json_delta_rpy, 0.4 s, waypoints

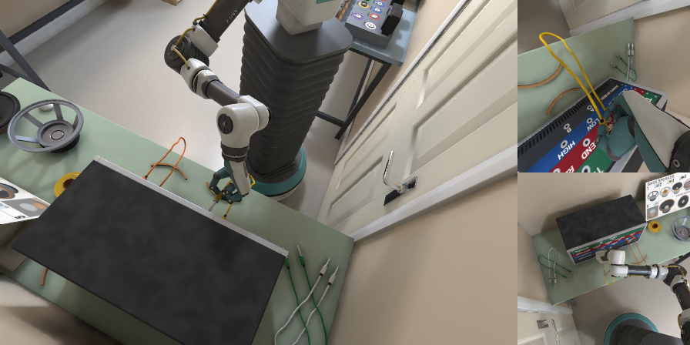R 425 -532 999, 7 -73 -68, 70 52 -49, 3, tips 18 33 107, 18 57 108, 7 45 62, -10 43 56, -22 42 51. Base. Camera 656 -627 1632, -35 32 -88, 48 87 12

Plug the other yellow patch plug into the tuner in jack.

{"arm": {"position": {"x": 4.6, "y": -1.7, "z": 3.2}, "rotation": {"roll": 0.4, "pitch": 0.8, "yaw": 2.8}, "grip": 0.00, "thumb": {"thumb_x": 0.0, "thumb_y": 13.0, "thumb_z": -7.0}, "index": {"index_x": 2.0, "index_y": -11.0, "index_z": -7.0}, "middle": {"middle_x": 0.0, "middle_y": 0.0, "middle_z": -0.1}, "ring": {"ring_x": 0.0, "ring_y": 0.5, "ring_z": -1.5}, "little": {"little_x": 0.0, "little_y": 0.0, "little_z": -1.0}}, "base": {"forward": -0.1, "left": -0.1, "turn_left": 0.0}}
